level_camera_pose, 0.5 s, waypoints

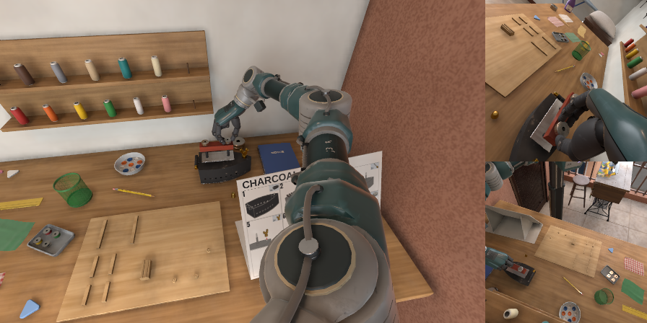R -52 526 642, 1 100 -1, -97 1 -24, 19, tips 14 31 124, 24 64 125, 6 64 125, -10 40 61, -21 39 55. Base. Head -60 45. Camera 704, 0 71 71, 100 0 0
R487631410501600499403501476019t500500500i500500500m500500500r500500500l500500500 B500500500 E500500

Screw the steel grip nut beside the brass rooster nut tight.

R487632410501600499406501533003t502513497i499491498m500495498r500501496l500501497
